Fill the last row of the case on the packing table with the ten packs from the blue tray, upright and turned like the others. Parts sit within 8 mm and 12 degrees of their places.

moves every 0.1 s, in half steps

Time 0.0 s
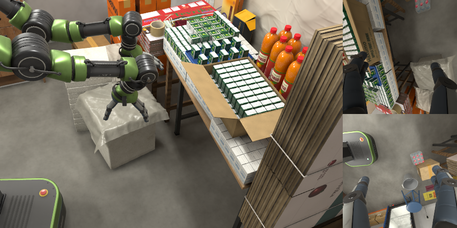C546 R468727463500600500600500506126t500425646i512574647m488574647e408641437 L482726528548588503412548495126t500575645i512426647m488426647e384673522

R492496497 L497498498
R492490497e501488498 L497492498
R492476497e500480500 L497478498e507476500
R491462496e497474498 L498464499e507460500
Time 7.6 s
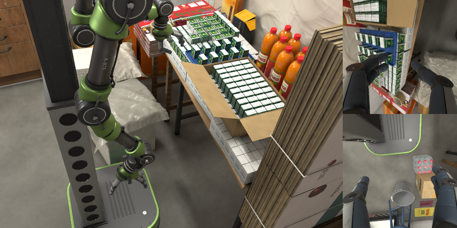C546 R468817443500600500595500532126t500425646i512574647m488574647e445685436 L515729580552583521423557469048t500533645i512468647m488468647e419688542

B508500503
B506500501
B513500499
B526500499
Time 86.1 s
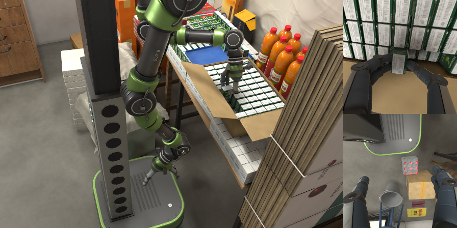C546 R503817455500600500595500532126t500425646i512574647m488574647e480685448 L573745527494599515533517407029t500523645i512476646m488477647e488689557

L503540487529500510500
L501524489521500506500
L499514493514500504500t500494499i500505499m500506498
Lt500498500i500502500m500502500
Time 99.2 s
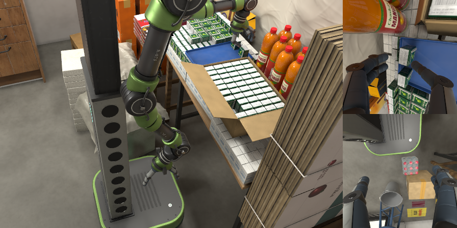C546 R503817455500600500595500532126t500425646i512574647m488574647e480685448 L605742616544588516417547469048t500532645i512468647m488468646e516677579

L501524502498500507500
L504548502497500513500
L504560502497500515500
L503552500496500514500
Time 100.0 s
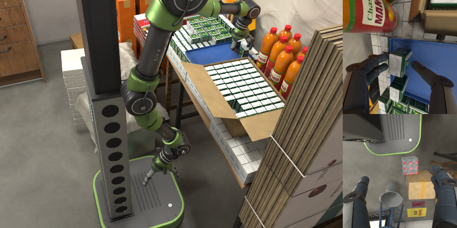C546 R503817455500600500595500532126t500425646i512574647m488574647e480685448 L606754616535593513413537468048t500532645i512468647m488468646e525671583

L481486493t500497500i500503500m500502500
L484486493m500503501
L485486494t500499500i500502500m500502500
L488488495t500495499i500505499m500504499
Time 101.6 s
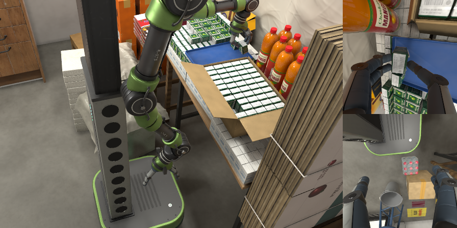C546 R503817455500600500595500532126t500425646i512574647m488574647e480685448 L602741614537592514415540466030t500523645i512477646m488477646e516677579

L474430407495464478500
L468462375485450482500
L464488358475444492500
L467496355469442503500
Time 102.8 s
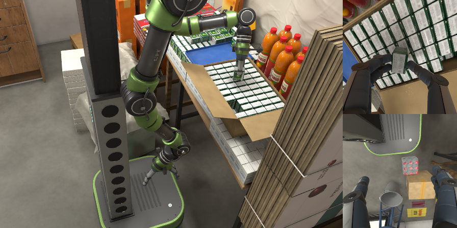C546 R503817455500600500595500532126t500425646i512574647m488574647e480685448 L587732547511599509482511402030t500523644i512477647m488476646e497686560

L463502351479438510500
L464504355481438508500
L471504378484448506500
L479506410487462503500
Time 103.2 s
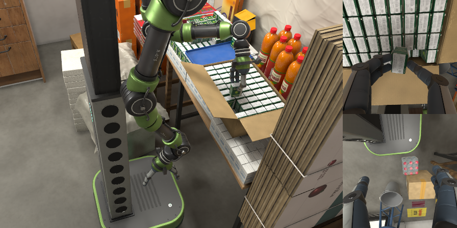C546 R503817455500600500595500532126t500425646i512574647m488574647e480685448 L580733518502600499524499403030t500523644i512477647m488476646e491688556

L489504449491478502500
hold
hold
hold
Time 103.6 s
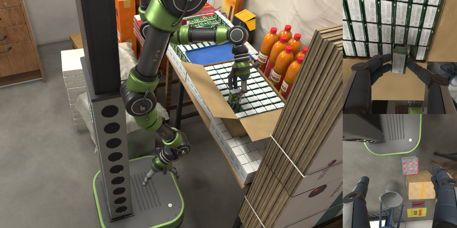C546 R503817455500600500595500532126t500425646i512574647m488574647e480685448 L578733511501600496533496406030t500523644i512477647m488476646e490688556

L498498501
hold
L500500497506500500500
L501506492518498503500
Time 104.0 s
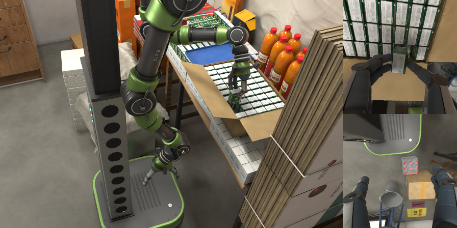C546 R503817455500600500595500532126t500425646i512574647m488574647e480685448 L579734511501600498533498406030t500523644i512477647m488476646e490688555

L502520490524498503500
L502540490522498505500t500494499i500507498m500506499
L502556490518500506500
L503566487522500508500
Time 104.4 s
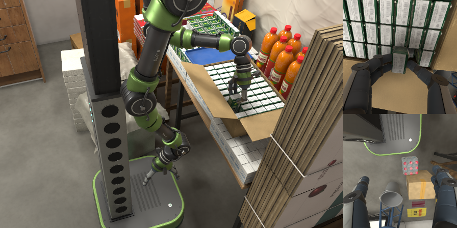C546 R503817455500600500595500532126t500425646i512574647m488574647e480685448 L579741510497599512534512407030t500524645i512477646m488477646e494687552

L503560487526500509500
L501548489529500510500
L499532493525500508500
L499518496517500504500
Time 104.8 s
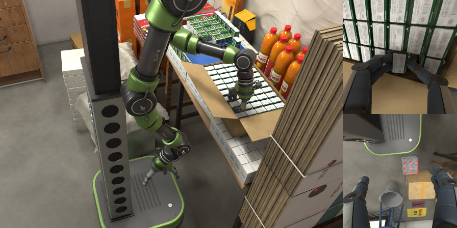C546 R503817455500600500595500532126t500425646i512574647m488574647e480685448 L580750508491596528533530410030t500524645i512477646m488477646e501684547

L499508498t500496499i500503499m500502499
L497504500t500501500i500501500m500501500
Lt500502500i500499500m500499500
Lt500503500i500498500m500498500
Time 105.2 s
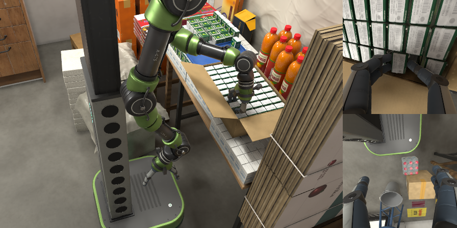C546 R503817455500600500595500532126t500425646i512574647m488574647e480685448 L580751508491595530533531411032t500524645i512476647m488475646e502684546

Lt500503500i500498500m500498500
hold
Lt500504501
Lm500499500
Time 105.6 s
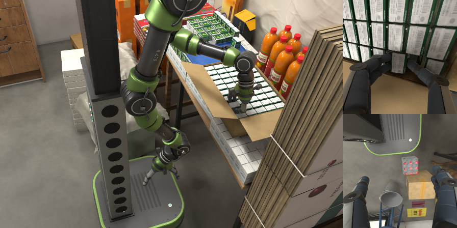C546 R503817455500600500595500532126t500425646i512574647m488574647e480685448 L580751508491595530533531411033t500524645i512474647m488474646e502684546

L497496500t500505501
L497488500t500505501
L500466503501502502500t500511501i500495500m500493500
L499440508501504502500t500511500i500494500m500494500
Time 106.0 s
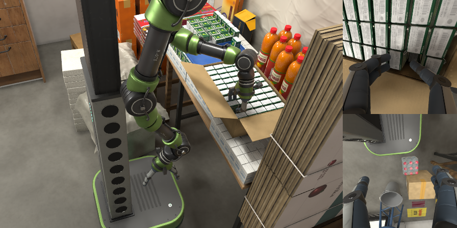C546 R503817455500600500595500532126t500425646i512574647m488574647e480685448 L580747508491595530532531411044t500532646i512472647m488471646e502684546

L503432541502514499500t500505500
L509448594503532497500t500499500
L515472639506546498500
L517490660507554499500
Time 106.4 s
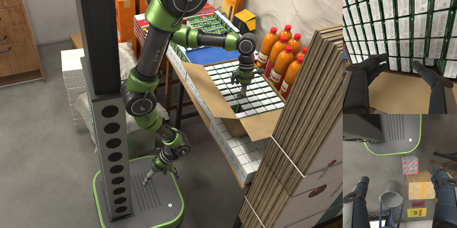C546 R503817454500600500595500532126t500425646i512574647m488574647e480685448 L582739526499594533513533407049t500533646i512468647m488468646e500685551

L517498663507556499500
L519500662507556499500
L519500662509556498500
L521498662507556496500
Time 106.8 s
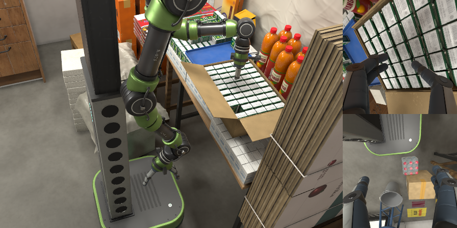C546 R503817455500600500595500532126t500425646i512574647m488574647e480685448 L586739555512593535481537409048t500533646i512468647m488468646e497686558

L520498664507556496500
L518498665509556498500
L518500665509558498500
L520498664509558498500
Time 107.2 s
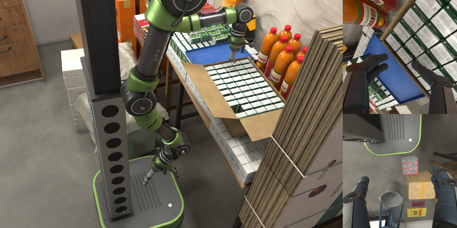C546 R503817455500600500595500532126t500425646i512574647m488574647e480685448 L590739585526591532451541423048t500533646i512468647m488468646e499686565

L520500664509556498500
L520500664509556498500
L520504664509556498500
L520508664507556496500
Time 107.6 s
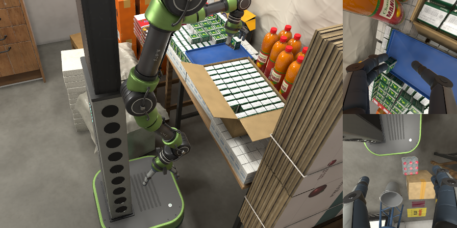C546 R503817455500600500595500532126t500425646i512574647m488574647e480685448 L594739615537590524428544446048t500533646i512468647m488468646e506683575

L517512648507550496500
L513512617506540498500
L509508576506526498500
L505502537504514499500
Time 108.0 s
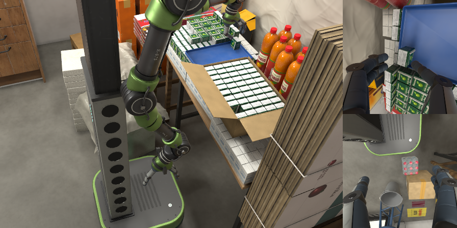C546 R503817455500600500595500532126t500425646i512574647m488574647e480685448 L597742634543589517419546465048t500533646i512468647m488468646e513677586

hold
L499498498
hold
hold
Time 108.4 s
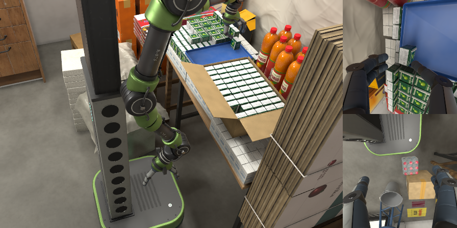C546 R503817455500600500595500532126t500425646i512574647m488574647e480685448 L597742635544588517418547467048t500533646i512468647m488468646e514676587

hold
L502526499498498507500
L503550500497498513500
L506560500494498515500
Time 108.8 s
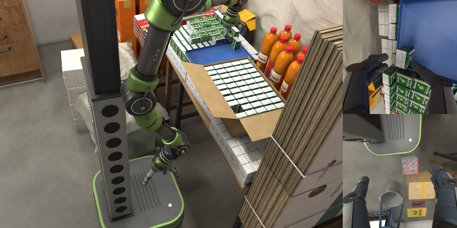C546 R503817455500600500595500532126t500425646i512574647m488574647e480685448 L597748635539591516416542465048t500533646i512468647m488468646e517674588

L504552502495500512500
L501534502496500508500
L497520500
L492502496
